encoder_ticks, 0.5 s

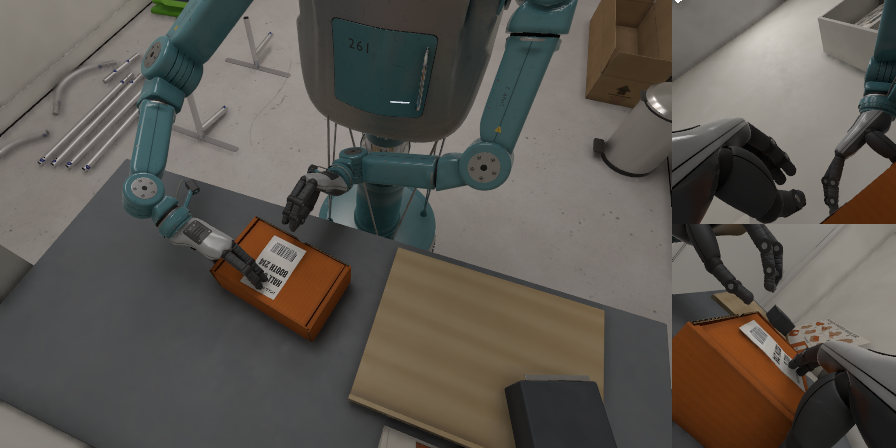R joints 53 36 -55 65 117 -54 -84, 555 -151 814, 13 38 -92, 18 90 39, 96, tips 15 -22 117, 21 116 119, 4 117 119. L joints 41 6 -99 84 100 86 -73, 450 -72 880, 94 -18 -28, -27 5 -96, 18, tips 15 -31 124, 21 -63 126, 4 -64 125. Torso joints 288. Base. Camera 784 156 1499, -49 -20 -85, -34 94 -3
2656,2458,1419,2793,3380,1431,1092,96,15,-22,117,21,116,119,4,117,119,2512,2122,922,3008,3182,3031,1223,18,15,-31,124,21,-63,126,4,-64,125,288,0,0,2048

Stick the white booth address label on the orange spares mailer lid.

2665,2497,1394,2860,3375,1453,1140,96,15,-23,117,20,114,120,4,112,121,2526,2234,916,3169,3178,3042,1176,18,15,-31,124,21,-64,125,4,-64,125,287,0,0,2048
